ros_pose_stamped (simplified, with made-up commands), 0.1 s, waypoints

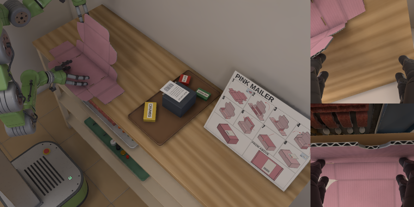R 429 -17 889, 89 -3 -46, 3 100 0, 126, tips 18 -75 147, 18 74 146, -18 74 147, -18 -74 146. L 641 178 1018, 8 0 -100, 43 90 3, 126, tips 18 74 147, 18 -74 147, -18 -73 146, -18 74 147. Base. Camera -73 -1092 2110, 42 43 -80, 71 -70 0
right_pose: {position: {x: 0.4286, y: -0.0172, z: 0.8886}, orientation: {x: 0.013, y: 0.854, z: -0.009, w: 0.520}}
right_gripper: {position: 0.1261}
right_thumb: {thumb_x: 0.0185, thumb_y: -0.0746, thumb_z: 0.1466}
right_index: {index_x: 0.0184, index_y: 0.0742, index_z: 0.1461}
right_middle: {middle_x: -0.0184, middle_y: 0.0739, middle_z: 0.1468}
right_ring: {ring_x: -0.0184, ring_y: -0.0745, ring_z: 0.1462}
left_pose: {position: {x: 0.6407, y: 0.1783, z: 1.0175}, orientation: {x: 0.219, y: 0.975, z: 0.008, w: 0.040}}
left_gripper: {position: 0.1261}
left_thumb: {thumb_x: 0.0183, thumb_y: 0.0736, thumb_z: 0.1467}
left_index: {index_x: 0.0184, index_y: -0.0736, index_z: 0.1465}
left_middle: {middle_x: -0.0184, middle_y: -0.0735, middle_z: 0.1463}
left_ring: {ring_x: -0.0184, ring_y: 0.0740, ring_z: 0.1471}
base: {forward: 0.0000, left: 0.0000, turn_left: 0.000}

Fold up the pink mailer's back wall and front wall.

right_pose: {position: {x: 0.4277, y: -0.0184, z: 0.8814}, orientation: {x: 0.011, y: 0.858, z: -0.010, w: 0.513}}
right_gripper: {position: 0.1180}
right_thumb: {thumb_x: 0.0214, thumb_y: -0.0687, thumb_z: 0.1480}
right_index: {index_x: 0.0184, index_y: 0.0763, index_z: 0.1459}
right_middle: {middle_x: -0.0184, middle_y: 0.0736, middle_z: 0.1467}
right_ring: {ring_x: -0.0184, ring_y: -0.0736, ring_z: 0.1467}
left_pose: {position: {x: 0.6239, y: 0.1723, z: 1.0188}, orientation: {x: 0.287, y: 0.958, z: 0.005, w: 0.018}}
left_thumb: {thumb_x: 0.0183, thumb_y: 0.0728, thumb_z: 0.1471}
left_index: {index_x: 0.0184, index_y: -0.0732, index_z: 0.1469}
left_middle: {middle_x: -0.0184, middle_y: -0.0736, middle_z: 0.1462}
left_ring: {ring_x: -0.0184, ring_y: 0.0738, ring_z: 0.1461}
base: {forward: 0.0001, left: 0.0006, turn_left: 0.000}
